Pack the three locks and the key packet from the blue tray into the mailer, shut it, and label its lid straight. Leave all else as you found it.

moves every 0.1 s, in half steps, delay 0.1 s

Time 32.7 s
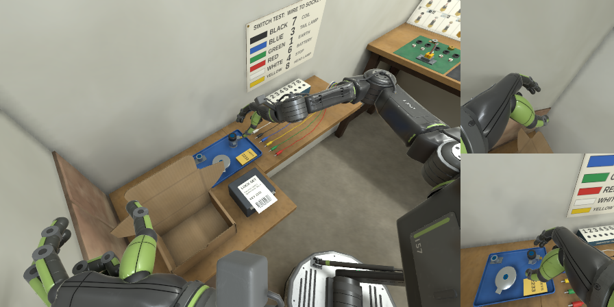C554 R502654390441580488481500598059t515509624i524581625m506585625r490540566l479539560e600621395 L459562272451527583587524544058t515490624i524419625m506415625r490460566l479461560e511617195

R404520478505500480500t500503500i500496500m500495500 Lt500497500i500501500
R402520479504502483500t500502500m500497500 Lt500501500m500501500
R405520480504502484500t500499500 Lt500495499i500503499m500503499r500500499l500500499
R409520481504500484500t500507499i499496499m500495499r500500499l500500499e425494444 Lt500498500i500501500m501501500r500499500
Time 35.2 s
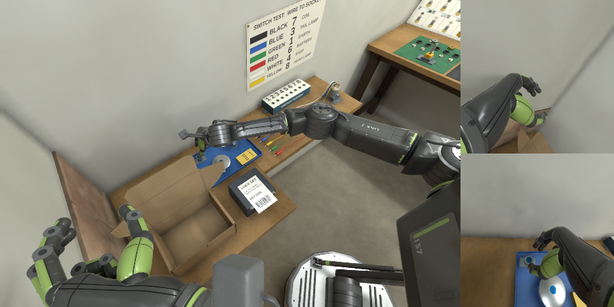C554 R460675381467594493481501598035t515522624i524572625m506572625r490540566l479539560e555627366 L459563272451527583587524544046t515484624i524423625m506423625r490460566l479461560e511617195

R492544500
R493530498
R493520498
hold
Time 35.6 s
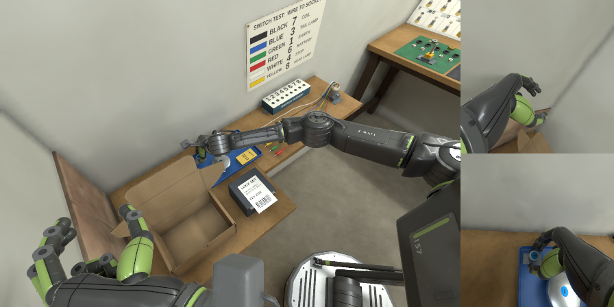C554 R459685381467594493481501598035t515522624i524572625m506572625r490540566l479539560e554631363 L459563272451527583587524544046t515484624i524423625m506423625r490460566l479461560e511617195

hold
Rt500506500i500495500m500495500
Rt500512500i500489500m500489500
R494506499i500489500m500489500
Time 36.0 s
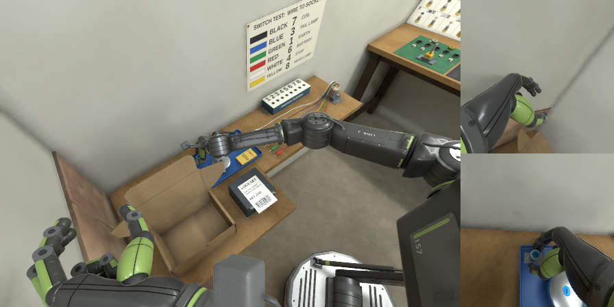C554 R459686381467594493481500598033t515523624i524571625m506571625r490540566l479539560e554632362 L459562272451527583587524544046t515484624i524423625m506423625r490460566l479461560e511617195

Rt500502500i500497500m500499500
Rt500502499m500500499r500500499l500500499
Rt501509496i499499498m500497497r500500497l501500497
Rt501514495i499495498m500494497
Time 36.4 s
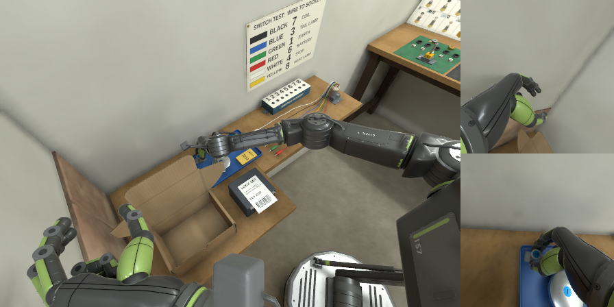C554 R459686381467594493481500598019t515530624i524563625m506565625r490540566l479539560e554632362 L459563272451527583587524544046t515484624i524423625m506423625r490460566l479461560e511617195

Rt501512496r500500497l501501497
Rt500511497i499493498m500492498r500500497l501500497
Rl500500498
Rr500500497l500500498
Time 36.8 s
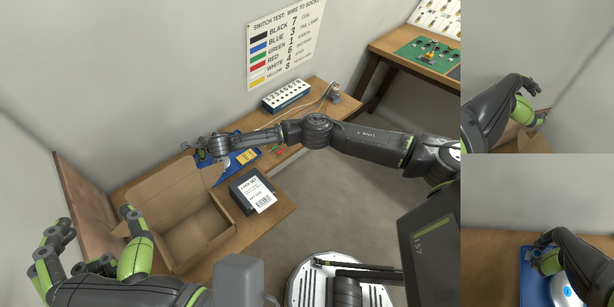C554 R459686381467594493481500598016t516533623i523563625m506565624r490540563l479540556e554632362 L459563272451527583587524544046t515484624i524423625m506423625r490460566l479461560e511617195

R496502499t500512496r500500497l500500498
hold
R496494501t500512497r500501498l500501498e514488523
R498480500
